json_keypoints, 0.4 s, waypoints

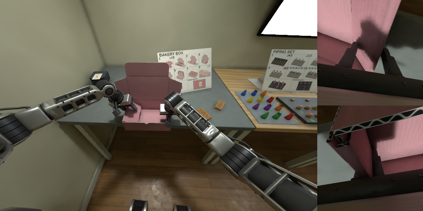R 540 -16 815, 42 3 -91, -7 100 0, 9. L 532 208 846, 30 -27 -91, 2 96 -28, 52. Base. Camera 121 7 1298, 71 7 -70, 9 -100 0
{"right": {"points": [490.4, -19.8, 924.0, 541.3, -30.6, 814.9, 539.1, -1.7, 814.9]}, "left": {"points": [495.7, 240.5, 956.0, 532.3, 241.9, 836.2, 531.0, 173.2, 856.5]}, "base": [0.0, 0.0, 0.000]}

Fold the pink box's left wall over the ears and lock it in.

{"right": {"points": [489.9, -19.2, 923.8, 541.4, -25.5, 815.2, 539.9, -5.2, 815.2]}, "left": {"points": [488.0, 219.4, 940.2, 529.8, 238.0, 827.7, 532.3, 199.8, 828.8]}}
